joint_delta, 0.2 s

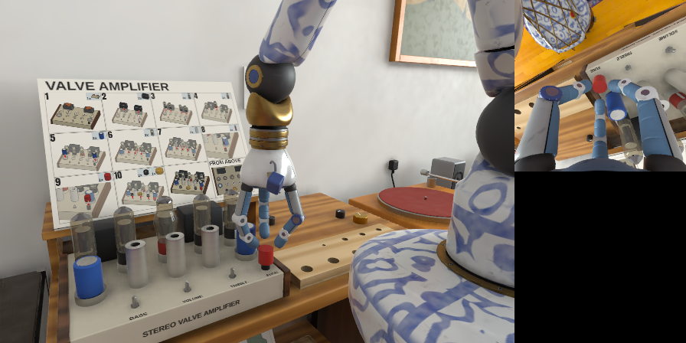R joints -71 18 -38 133 21 33 -18, 336 199 915, -1 2 -100, 82 57 0, 30, tips 0 -23 146, 19 11 147, -20 11 146. Torso joints 547. Base. Camera -84 456 1151, 84 -48 -25, -49 -87 1

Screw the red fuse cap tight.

R500501499500501500502504t500499500i502501500m498501500 B500500500
